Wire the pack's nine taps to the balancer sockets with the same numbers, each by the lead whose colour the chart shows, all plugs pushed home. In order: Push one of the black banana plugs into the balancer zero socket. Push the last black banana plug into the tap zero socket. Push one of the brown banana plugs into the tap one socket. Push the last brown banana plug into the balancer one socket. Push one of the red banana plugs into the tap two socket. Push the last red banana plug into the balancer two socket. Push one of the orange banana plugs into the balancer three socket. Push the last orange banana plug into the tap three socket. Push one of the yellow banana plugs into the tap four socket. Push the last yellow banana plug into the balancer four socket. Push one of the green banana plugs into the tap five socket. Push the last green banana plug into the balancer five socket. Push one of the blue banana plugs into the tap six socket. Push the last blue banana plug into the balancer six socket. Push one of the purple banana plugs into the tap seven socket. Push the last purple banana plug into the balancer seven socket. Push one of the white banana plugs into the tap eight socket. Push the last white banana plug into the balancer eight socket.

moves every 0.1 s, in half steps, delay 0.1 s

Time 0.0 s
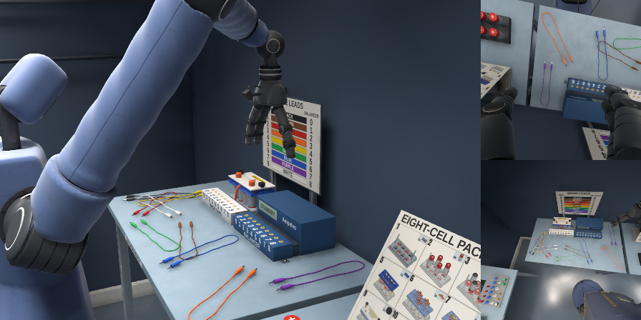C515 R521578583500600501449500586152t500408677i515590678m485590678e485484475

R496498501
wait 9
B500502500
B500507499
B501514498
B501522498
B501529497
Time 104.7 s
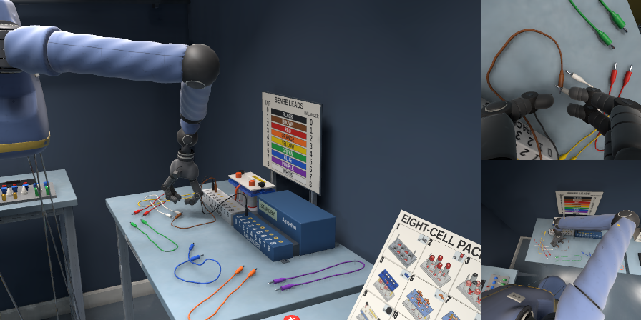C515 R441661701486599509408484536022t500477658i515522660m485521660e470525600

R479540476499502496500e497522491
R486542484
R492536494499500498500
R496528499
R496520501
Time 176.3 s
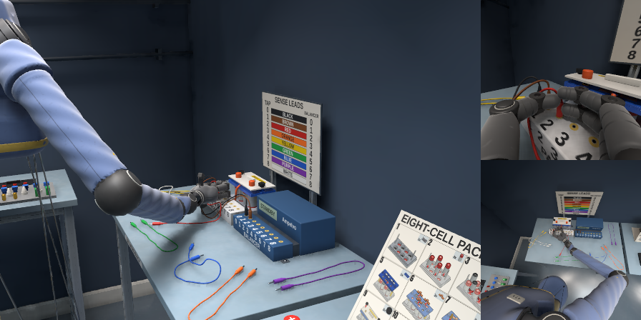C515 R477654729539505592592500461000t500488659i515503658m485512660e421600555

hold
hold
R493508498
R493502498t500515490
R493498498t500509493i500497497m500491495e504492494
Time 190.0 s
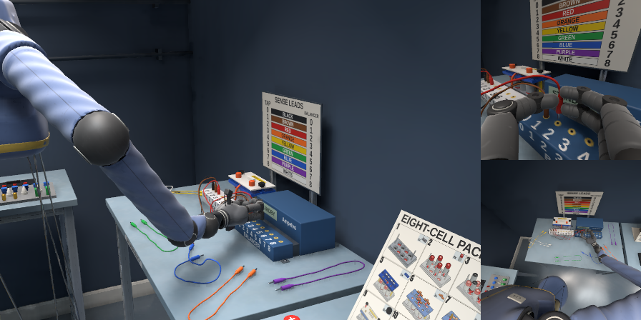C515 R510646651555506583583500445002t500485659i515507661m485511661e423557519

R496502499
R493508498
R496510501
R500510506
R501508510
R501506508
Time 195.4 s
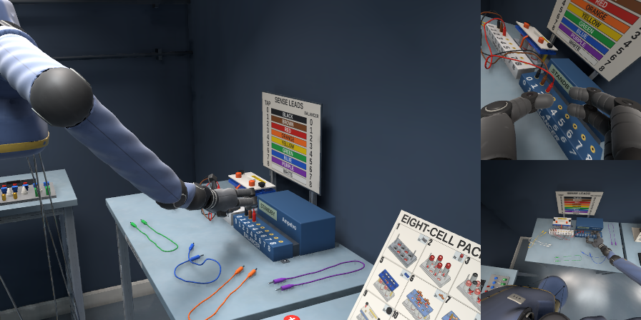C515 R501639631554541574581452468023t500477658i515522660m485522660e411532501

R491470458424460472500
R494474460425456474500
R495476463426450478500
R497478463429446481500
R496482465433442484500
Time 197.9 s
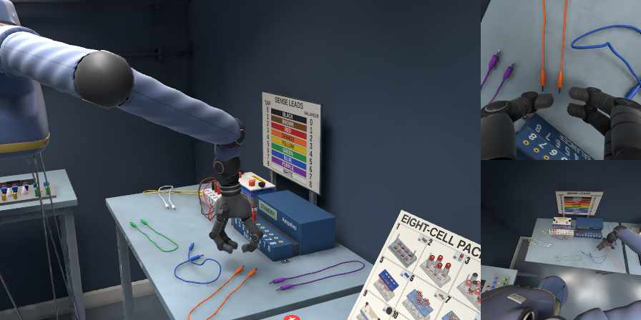C515 R498659589511599498412511547023t500477658i515522660m485522660e429524515

R488526472
R486536467
R489538476
R491540486
R494538496
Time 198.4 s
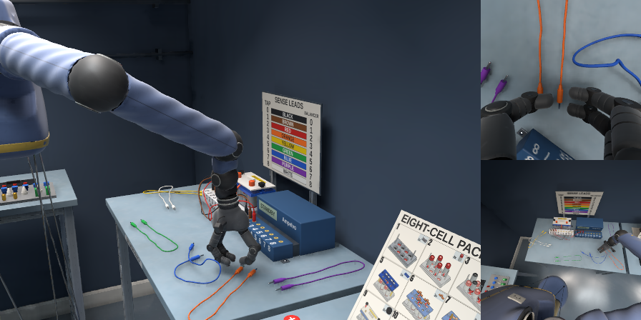C515 R496668583511599498413510548023t500477658i515522660m485522660e426526513

R496528499
R496518501
hold
hold
hold
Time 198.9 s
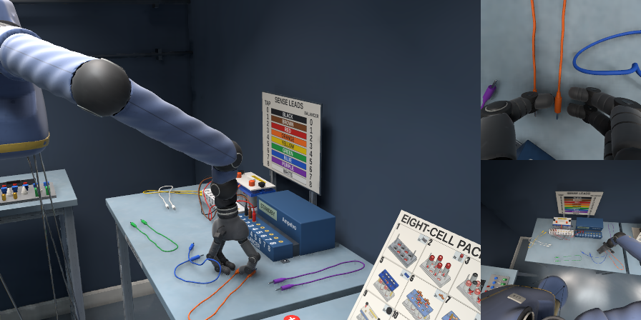C515 R495673583511599498413510548022t500477658i515521660m485522660e427529514

hold
Rt500504500i500497501m500496500
R498498501i500496500m500495500
Rt500504500m500495500
Rt500504500i500495500m500495500
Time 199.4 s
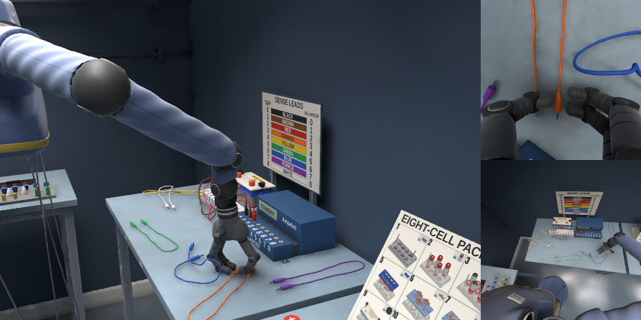C515 R495673583511599498413510548016t500480658i515519660m485518660e427529514

Rm500495500
R496498501t500503500i500496500m500495500
Rt500503500i500495500m500495500
Rt500499500m500495500
Ri500496500m500499500
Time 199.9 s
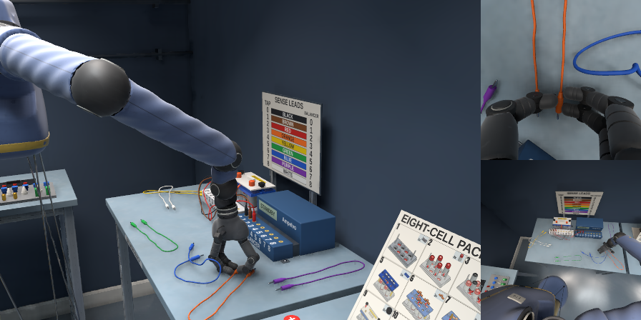C515 R495673582511599498413511548006t500484658i515512660m485512660e427529514

Ri500495500
Rt500503499i500499499m500498499
Rt500504499m500497499
Ri500500499m500496499
Rt500504499
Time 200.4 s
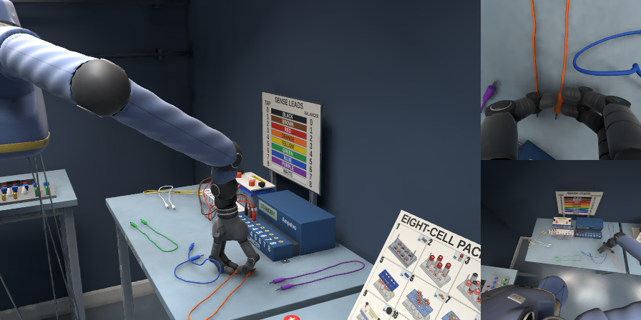C515 R495673582511599498413510548004t500484658i515510659m485510660e427529514

Ri500498499m500496498
Rt500505498i500497499
Rm500495498
Rt500506497
Ri500496498m500494497
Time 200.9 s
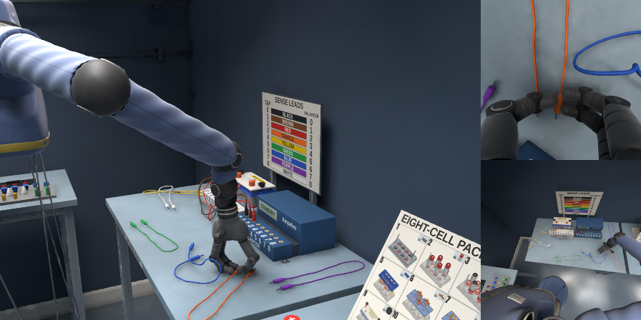C515 R495673582511599498413510548003t500484659i515509659m485510660e427529514

hold
Rt500507496i500495498m500493497
hold
R498496501t500508495m500492496
R496472501502504499500t500509495i500494497e499488498
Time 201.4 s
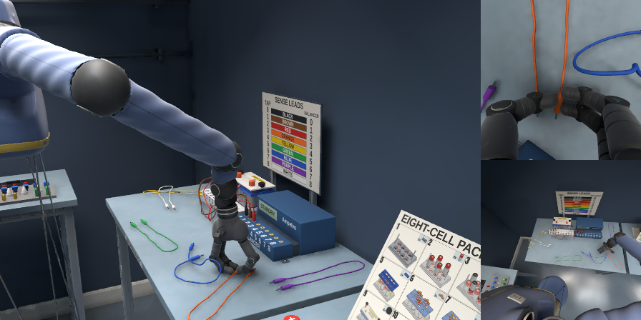C515 R495673583511599498413510548003t500484659i515509659m485509661e427529514

R498442505502510499500
R498418518504528499500
R494412532504550501500t500511494i500493496m500491495
R495414553506566500500
R499420568506574500500
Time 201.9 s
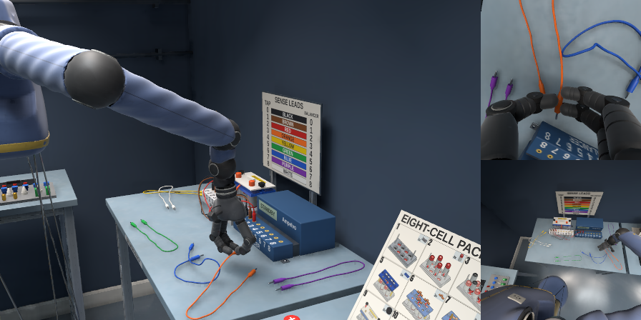C515 R495657587512599499428509569002t500484659i515509659m485510661e425524511

R501434574515578499500t500512493i500492495m500489494
R502448570522580496500e503496501
R500460559531580493500e484492485
R500466553537578491500t500513492i500491495m500488493
R500472547544576493500
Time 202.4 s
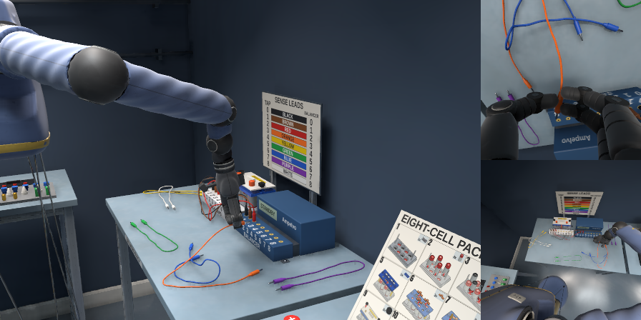C515 R496642605519598511498490599002t500485659i515509659m485510661e424522511

R501478544549572495500t500514492i500490495m500487493
R502482542552570498500
R504482541558568501500t500515491i500489494
R506484540561566504500
R507486538564562507500t500515490m500486492
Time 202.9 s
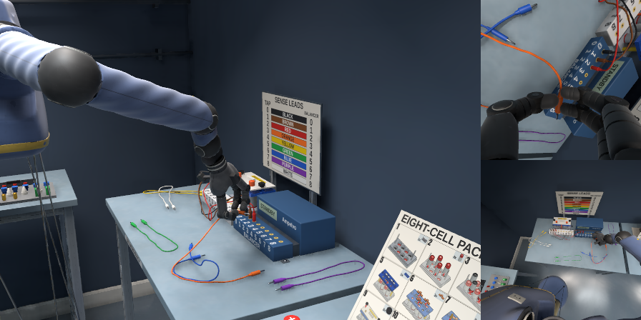C515 R498638616533588534550453573002t500485659i515509660m485510661e415522503

R507488538567558510500
R506490536569554514500
R508492535572550517500
R510496535574546518500
R513500536577540519500e510526509
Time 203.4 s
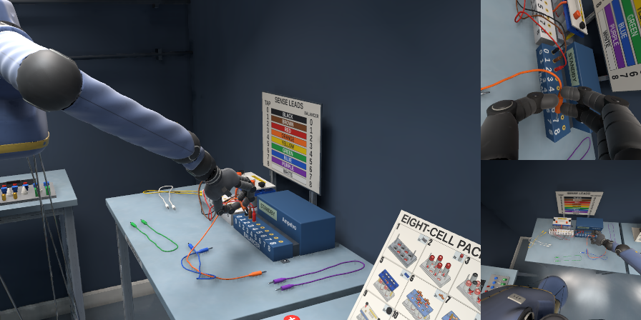C515 R501636627547565560579439505002t500485659i515508660m485510661e407523498

R515502537578534521500
R520504538580526520500
R520512538580520522500
R525518536576514522500
R527524535571510521500
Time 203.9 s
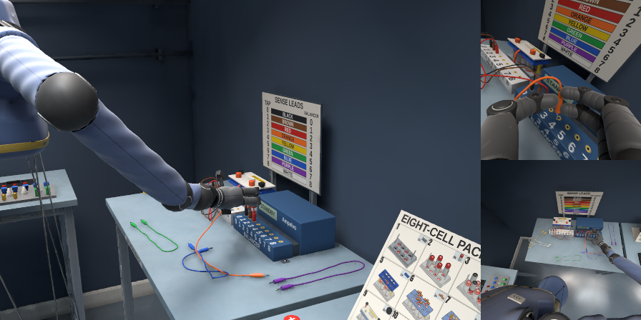C515 R507636637554527579584475451002t500485659i515508660m485510661e413534503

R528536530554506515500e541602566
R527550527532504508500
R519540519
R505520509
hold
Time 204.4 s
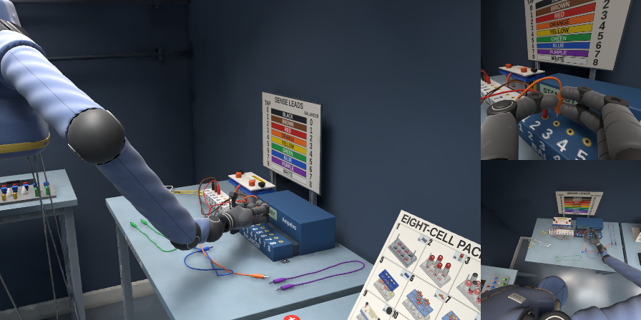C515 R514646643555506583583500444002t500485659i515508660m485510661e421555517

hold
R494504500
R494510500
R497514503
R500510506
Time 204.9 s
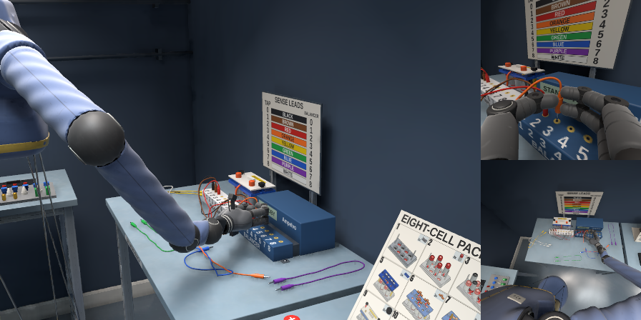C515 R513647643556506583583500444002t500485659i515508660m485510661e421556517

R501508508
R500504506
R500502506
R503502508
R503504508
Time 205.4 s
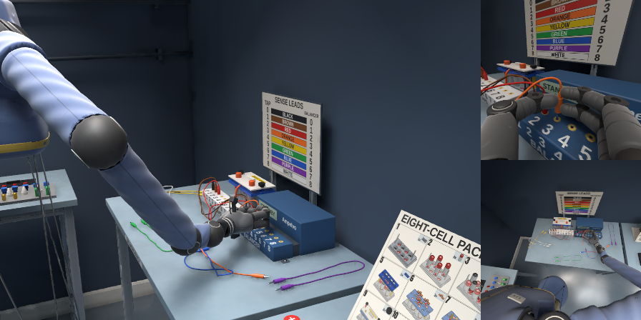C515 R514650644556506583583500444002t500485659i515508660m485510661e422559519

R501506508
R499506504
R499504503
hold
hold
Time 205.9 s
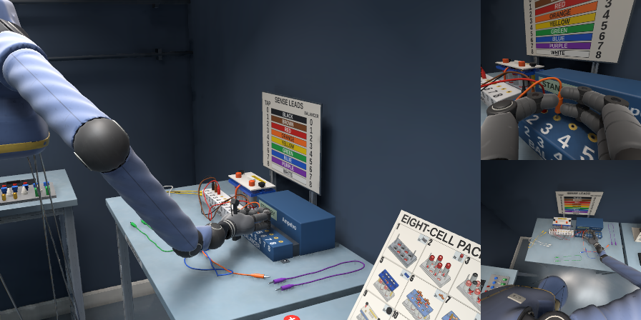C515 R515652646556506583583500444002t500485659i515508660m485510661e422561521

hold
R492502501t500516490i500488493m500485492
R487508500
R489512500
R492514501
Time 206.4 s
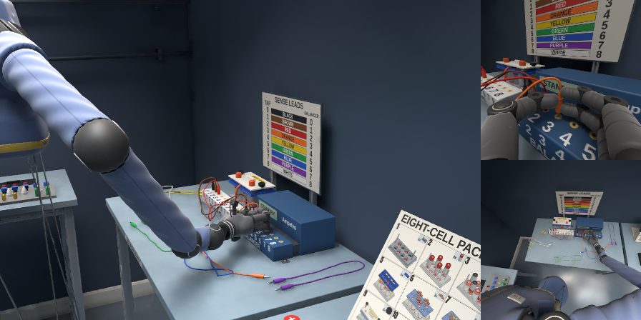C515 R514653646556505583583500444002t500485659i515508660m485510662e422561521

R494516502
R494516502
R492520501t500517489i500487492m500484490
R492524501
hold
